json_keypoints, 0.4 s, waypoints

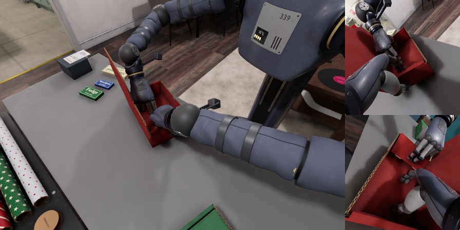R 520 -137 17, 1 1 -100, 8 100 1, 73, tips 15 3 124, 24 91 125, 6 91 125, -10 40 66, -21 39 59. L 505 5 49, 0 -12 -99, -5 99 -12, 36, tips 15 -23 124, 23 -73 125, 6 -74 125, -10 -40 63, -21 -40 57. Base. Camera 644 337 526, -28 -59 -75, -88 47 -5
{"right": {"points": [518.3, -137.9, 137.0, 515.8, -183.2, 16.6, 523.4, -90.6, 17.4], "thumb": [14.9, 2.9, 124.4], "index": [23.6, 90.5, 125.5], "middle": [6.3, 91.1, 125.3], "ring": [-10.0, 40.4, 65.6], "little": [-21.3, 39.0, 59.2]}, "left": {"points": [504.5, 19.6, 167.8, 503.5, 32.8, 45.4, 506.4, -22.3, 52.0], "thumb": [15.2, -22.9, 123.6], "index": [23.3, -72.7, 124.8], "middle": [6.3, -74.2, 124.6], "ring": [-9.6, -40.3, 62.9], "little": [-21.4, -39.7, 56.7]}, "base": [0.0, 0.0, 0.000]}

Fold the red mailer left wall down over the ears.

{"right": {"points": [518.0, -138.8, 123.0, 513.7, -184.6, 3.2, 520.6, -94.0, 2.8], "thumb": [14.0, 5.7, 125.1], "index": [23.8, 90.5, 125.3], "middle": [8.1, 92.0, 126.1], "ring": [-10.0, 40.4, 65.8], "little": [-20.8, 39.0, 58.8]}, "left": {"points": [507.2, 13.2, 164.7, 505.6, 29.6, 44.5, 507.7, -6.2, 45.0], "thumb": [15.1, -28.3, 123.8], "index": [23.4, -68.6, 124.8], "middle": [6.3, -70.4, 124.6], "ring": [-9.6, -40.3, 63.3], "little": [-21.2, -39.7, 56.8]}}
